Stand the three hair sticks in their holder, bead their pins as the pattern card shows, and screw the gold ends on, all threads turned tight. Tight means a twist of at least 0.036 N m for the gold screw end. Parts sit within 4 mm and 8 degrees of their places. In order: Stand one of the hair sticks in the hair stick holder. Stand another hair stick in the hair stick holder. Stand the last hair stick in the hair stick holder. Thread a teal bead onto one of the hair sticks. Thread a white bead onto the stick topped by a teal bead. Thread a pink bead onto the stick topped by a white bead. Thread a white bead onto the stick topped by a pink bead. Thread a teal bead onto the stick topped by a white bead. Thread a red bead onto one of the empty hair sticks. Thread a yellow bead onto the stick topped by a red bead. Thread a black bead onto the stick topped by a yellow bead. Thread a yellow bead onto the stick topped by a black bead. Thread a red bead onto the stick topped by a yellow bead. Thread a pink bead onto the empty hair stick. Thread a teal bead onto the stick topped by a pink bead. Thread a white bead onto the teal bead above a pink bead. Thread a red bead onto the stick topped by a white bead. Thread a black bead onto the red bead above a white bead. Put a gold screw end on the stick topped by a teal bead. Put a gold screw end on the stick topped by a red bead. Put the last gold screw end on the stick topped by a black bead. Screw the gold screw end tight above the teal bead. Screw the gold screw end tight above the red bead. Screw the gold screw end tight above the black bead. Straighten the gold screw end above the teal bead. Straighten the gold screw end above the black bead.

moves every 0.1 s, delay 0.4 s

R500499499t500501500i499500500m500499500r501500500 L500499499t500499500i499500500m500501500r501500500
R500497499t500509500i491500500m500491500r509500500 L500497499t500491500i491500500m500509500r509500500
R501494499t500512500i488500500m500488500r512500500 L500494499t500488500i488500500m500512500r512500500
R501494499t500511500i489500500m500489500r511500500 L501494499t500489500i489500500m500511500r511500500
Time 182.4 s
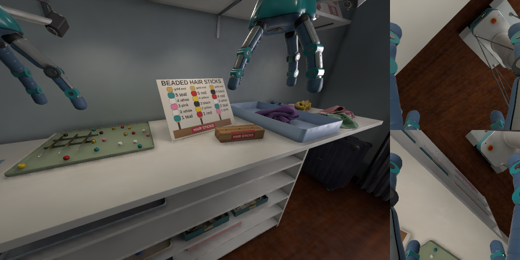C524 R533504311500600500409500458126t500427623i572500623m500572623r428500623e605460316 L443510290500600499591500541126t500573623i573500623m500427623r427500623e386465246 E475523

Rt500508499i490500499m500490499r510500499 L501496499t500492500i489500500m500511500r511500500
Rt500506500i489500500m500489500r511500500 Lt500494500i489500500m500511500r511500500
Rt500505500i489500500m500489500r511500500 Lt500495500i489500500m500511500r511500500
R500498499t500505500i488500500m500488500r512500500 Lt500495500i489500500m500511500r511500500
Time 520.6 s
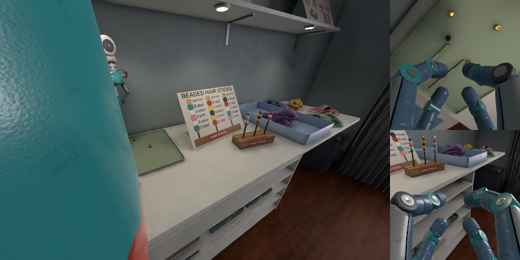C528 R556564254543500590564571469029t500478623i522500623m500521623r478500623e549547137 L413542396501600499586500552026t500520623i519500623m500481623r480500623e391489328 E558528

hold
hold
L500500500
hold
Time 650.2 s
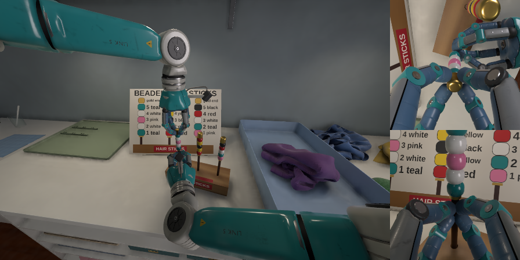C530 R487575335483500598570571512003t500492621i509500622m500509622r490500622e554538258 L489551337500600500564500424012t500513622i513500622m500487622r487500622e430486296 E500530

L500498499500557501500
L500498499500553501500
Rr522500485 L501498499500534500500
Rt500515490i477500483m500477483r523500483
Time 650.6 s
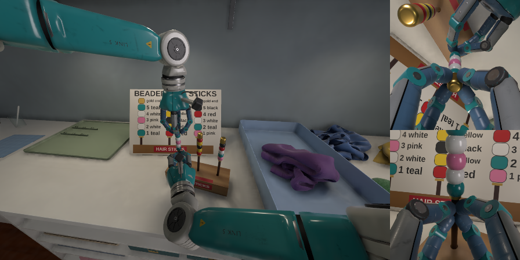C530 R487575335483500599570571512003t500492621i509500622m500509622r490500622e554538258 L489552337501600500488500401011t500512622i513500622m500487622r488500621e430486296 E500530

Rt500516489i475500481m500475482r525500481
Rt500518487i473500478m500473479r528500478
Rt500515490i477500484m500477484r523500484
Rt500505497i492500495m500492495r508500495
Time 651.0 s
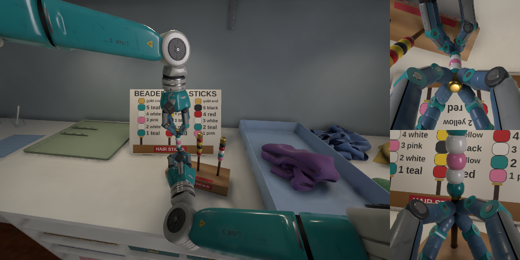C530 R487575335483500599570571512003t500492621i509500622m500509622r490500622e554538258 L489552337500600500427500432012t500512622i512500622m500487622r487500622e430484296 E500530

Rt500499500i501500500m500501500r499500500
Rt500498500i502500500m500502500r498500500
Rt500497500i503500500m500503500r496500500
Rt500496500i504500500m500504500r495500500
Rt500489501i510500501m500512501r489500501
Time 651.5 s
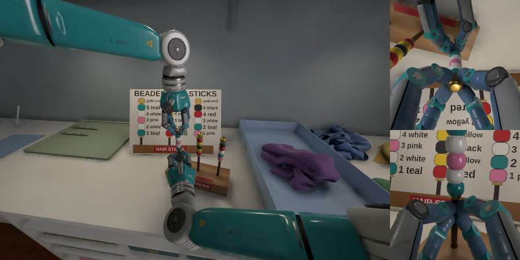C530 R487575335483500598570571512003t500492621i509500622m500509622r490500622e554538258 L489552337500600500426500433012t500512622i512500622m500487622r487500622e430484296 E500530

Ri512500501m500513501r492500501
Rt500493501i509500501m500510501
Ri503500500m500503500
R500499497
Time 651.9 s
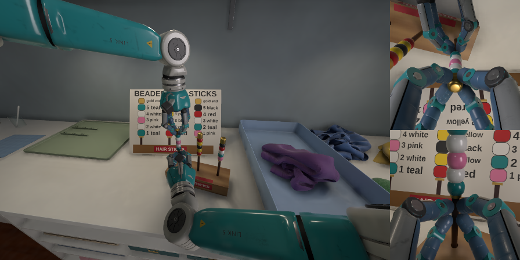C530 R487575335483500598570571512010t500488621i512500622m500512622r487500622e554538258 L489552337500600500426500433012t500512622i512500622m500487622r487500622e430484296 E500530

R502499484i499500500 L499499499498500499500
R505499471m500499500 L499499499496500498500
R507498464 L499499499496500497500i494500497m499510495r508500496
R506498466 L500498499496500497500
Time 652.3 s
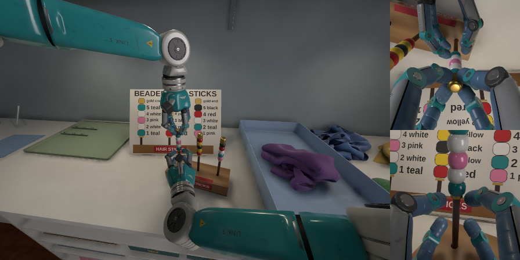C530 R487575335482500598570571512031t500479623i523500623m500523623r479500623e554538258 L489552337500600500426500433012t500512622i512500622m500487622r487500622e430484296 E500530

R504499478 L499498500
hold
hold
hold
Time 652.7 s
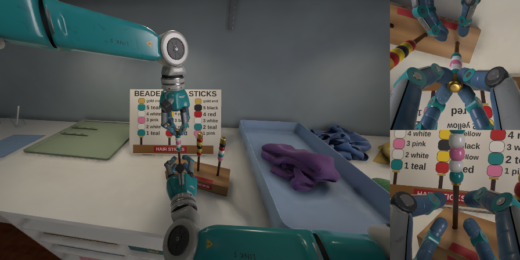C530 R489575325483500598570571512030t500479623i522500623m500522623r479500623e560541254 L489552337503600495426499433012t500512622i512500622m500487622r487500622e430485296 E500530

R509497496500502500500 Lt500496498i495500497m499507496r506500497
R520496492500503500500 Lt500499499i498500499m500503499r502500499
R527496491500504500500 Lt500501500i501500500m500499500r499500500
R528495490501505500500 L500497499t500502500i502500500m500498500r498500500
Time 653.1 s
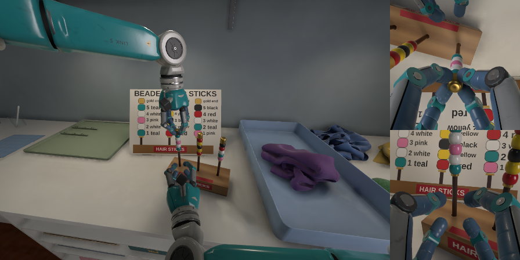C530 R490575320483500598570571512030t500479623i522500623m500522623r479500623e563543252 L489552337504600493426499433011t500512622i512500622m500487622r487500622e430485296 E500530

R527495490501505500500 L500492499504500502500t500503500i503500500m500497500r497500500
R523495492500504500500 L500487499507497504500t500503500i503500500m500497500r497500500
R514497495 L501481498505479504500t500503500m500496500
L502478498501459502500t500503501i503500501r497500501
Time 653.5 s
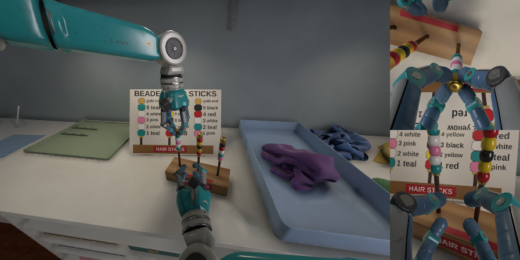C530 R498574317487500599570571509030t500479623i522500623m500522623r479500623e569544250 L489552337504600493426499433014t500514622i514500622m500486623r486500622e430485296 E500530

L508481498500450500500i503500501
L515487497500448499500m500498501r498500501
L521493496500448500500t500501500
L524496495500447500500r499500500
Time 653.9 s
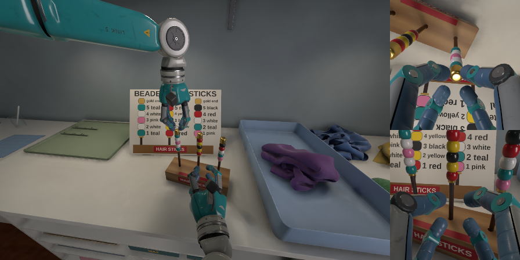C530 R506573314492500600570571506030t500479623i522500623m500522623r479500623e577546248 L489546337500600500442500419021t500517622i517500622m500483623r483500622e429482296 E500530

L524498495500447500500
L523499496501448500500
L523499496501448500500e522505497
L522498496501448499500e521507497
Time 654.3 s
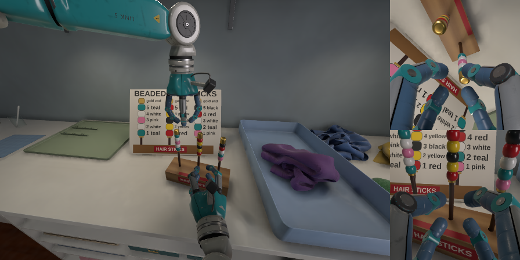C530 R506573314492500600570571506030t500479623i522500623m500522623r479500623e577546248 L496541336500600500515500401025t500519623i519500623m500481623r481500623e433480297 E500530

L514499497500448499500e512503497
L504499498500448500500e506501499
L500499499500448500500
L500498499501448500500
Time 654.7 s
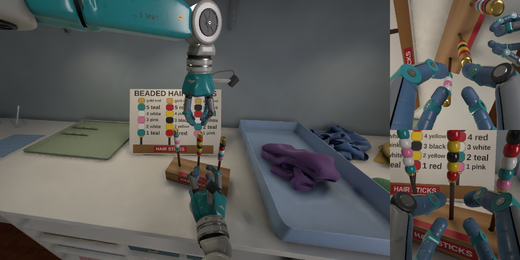C530 R506573314492500600570571506030t500479623i522500623m500522623r479500623e577545248 L506541334500600500580500440025t500519623i519500623m500480623r481500623e443480296 E500530

L500498499501447500500
L500499499500447500500
L500499499500448499500
L500499499500448499500
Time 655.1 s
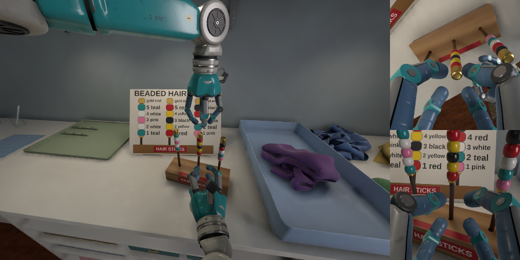C530 R506573314492500600570571506030t500479623i522500623m500522623r479500623e577546248 L508541334500600500599500512025t500519623i519500623m500480623r481500623e447482295 E500530

L500499499500447500500
L500499500500448500500
L500499499500448500500
L499499499500447500500e499506499
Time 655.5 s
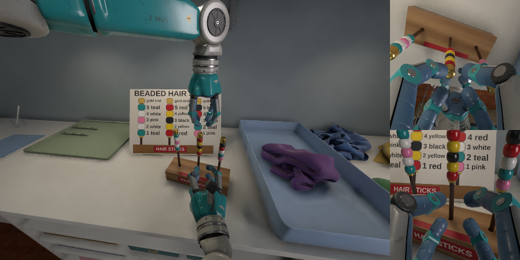C530 R506573314492500600570571506030t500479623i522500623m500522623r479500623e577546248 L508541334500600500563500578025t500519623i519500623m500480623r481500623e447482295 E500530

L500498499500448500500
L501498499500448500500
L500498499500448500500
L499499499500448500500
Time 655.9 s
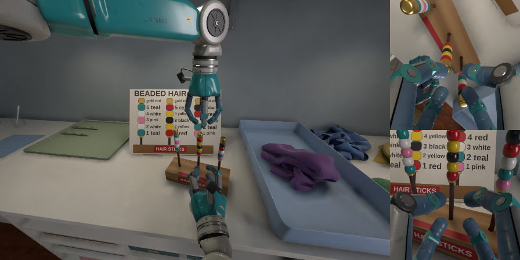C530 R506573314492500600570571506030t500479623i522500623m500522623r479500623e577546248 L508541334500600500490500599025t500519623i519500623m500480623r481500623e447483295 E500530

L499499499500448500500
L500499499500448500500
L501499499500447500500e502507498
L500498500500451500500
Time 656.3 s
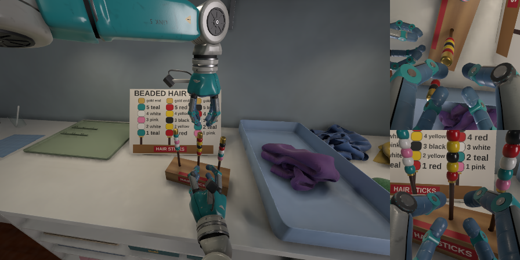C530 R506573314492500600570571506030t500479623i522500623m500522623r479500623e577546248 L508541334500600499423501564025t500519623i519500623m500480623r481500623e447485294 E500530

L499499500500469500500
L500499499
hold
hold
